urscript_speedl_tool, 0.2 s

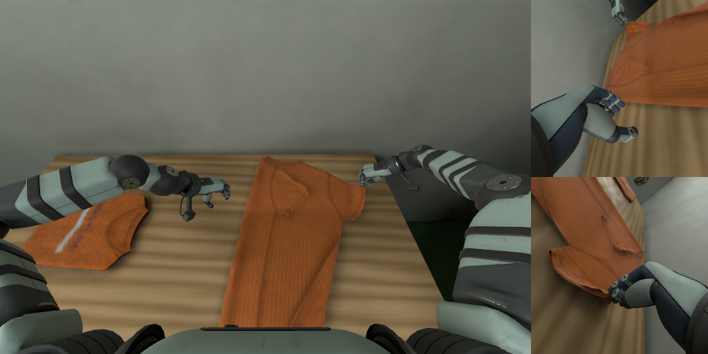R 372 602 435, -1 100 7, -97 -3 24, 0, tips 13 39 102, 18 43 106, 4 34 103, -11 39 102. L -148 533 321, 1 100 0, -77 1 -64, 40, tips 12 -13 105, 18 -66 106, 3 -66 105, -11 -66 102. Base. Head 0 52. Camera 685, 0 79 61, 100 0 0

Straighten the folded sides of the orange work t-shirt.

speedl(in_tool([-0.009, 0.031, -0.063, 0.00, 0.00, 0.00]), a=5) # right
rq_move(255) # right
set_thumb([0.000, 0.000, 0.000]) # right
set_index([0.000, 0.000, 0.000]) # right
set_middle([0.000, 0.000, 0.000]) # right
set_ring([0.000, 0.000, 0.000]) # right
speedl(in_tool([0.000, 0.000, 0.000, 0.00, 0.00, 0.00]), a=5) # left
rq_move(128) # left
set_thumb([0.000, 0.000, 0.000]) # left
set_index([0.000, 0.000, 0.000]) # left
set_middle([0.000, 0.000, 0.000]) # left
set_ring([0.000, 0.000, 0.000]) # left
set_base([0.000, 0.000, 0.00])
set_head([0.00, 0.00])
